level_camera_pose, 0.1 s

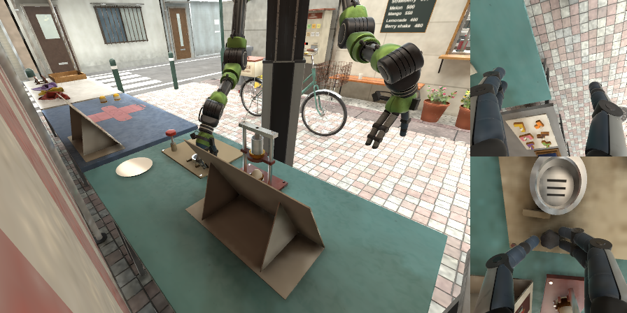R -141 526 818, 0 100 0, 55 0 83, 30, tips 0 -24 145, 12 23 147, -12 23 147. L 474 326 626, 0 100 0, 90 0 43, 126, tips 0 75 145, 12 -74 147, -12 -74 147. Base. Camera 1358, -2 52 85, 100 4 0
R465632455500600500555500583030t500500500i500500500m500500500 L618582407500600500590500543126t500500500i500500500m500500500 B500500500

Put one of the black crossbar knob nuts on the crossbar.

R465632455500600500555500583021t500505500i500495500m500495500
